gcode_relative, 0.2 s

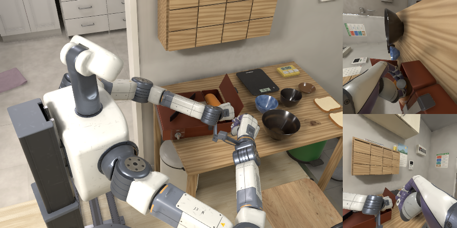R 553 -99 299, 21 79 -58, 77 23 59, 0, tips 21 44 81, 17 47 124, 6 43 74, -10 40 66, -22 39 60. L 699 137 82, 26 71 -65, -94 34 0, 24, tips 15 -27 124, 24 -66 126, 6 -67 124, -10 -43 56, -22 -42 51. Base. Camera -155 -775 1177, 40 63 -67, 86 -52 2

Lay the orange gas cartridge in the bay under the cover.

T2 G91 G1 X0.2 Y3.3 Z-13.0 A-4.1 B1.2 C-0.1 S11.9
T2 M100 (thumb) -1.0 18.2 5.0
T2 M100 (index) 1.8 -11.1 3.0
T2 M100 (middle) 0.0 -7.1 2.0
